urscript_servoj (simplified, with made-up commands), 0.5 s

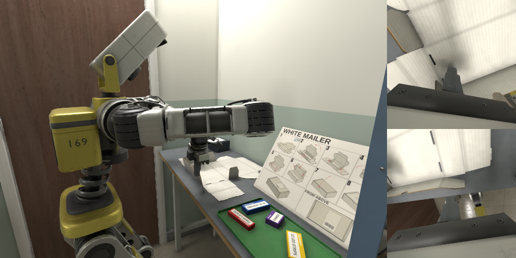R joints 94 35 -108 123 -98 65 -81, 342 -65 90, 4 17 -98, -17 -97 -18, 0. L joints 91 28 -115 80 103 -63 4, 492 131 33, -6 -12 -99, -68 -72 13, 0. Torso joints 404. Base. Camera -81 -677 455, 54 81 -23, 83 -56 -1
right: servoj([1.6464, 0.6152, -1.8840, 2.1449, -1.7020, 1.1353, -1.4204])
right: rq_move(255)
left: servoj([1.5873, 0.4943, -2.0038, 1.3958, 1.8024, -1.1021, 0.0618])
left: rq_move(255)
set_torso([0.404])
set_base([0.000, 0.000, 0.0000])

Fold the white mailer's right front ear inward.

right: servoj([1.5664, 0.6200, -1.9285, 2.1464, -1.8154, 1.0696, -1.3900])
left: servoj([1.6023, 0.4726, -2.0154, 1.4184, 1.7618, -1.1251, -0.2540])
